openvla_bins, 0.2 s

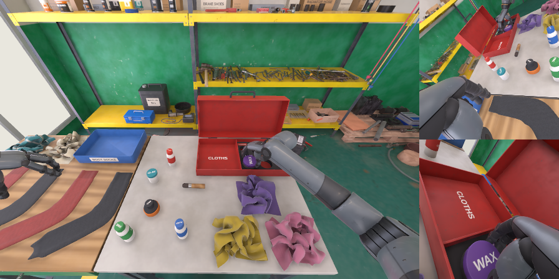R 204 101 769, 0 74 67, -55 -56 62, 60, tips 17 7 124, 27 85 125, 6 83 124, -14 43 56. L -530 127 465, -1 74 67, -72 46 -52, 96, tips 17 13 122, 29 -106 123, 6 -107 125, -18 -107 121. Base. Head 0 42. Camera 1462, 0 -74 -67

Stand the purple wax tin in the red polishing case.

129 129 129 128 128 128 120 128 128 128 128 128 128 128 128 128 128 128 128 128 128 128 128 128 128 255 128 128 128 128 128 128 128 128 128 128 128 128 128 128 128 128 128
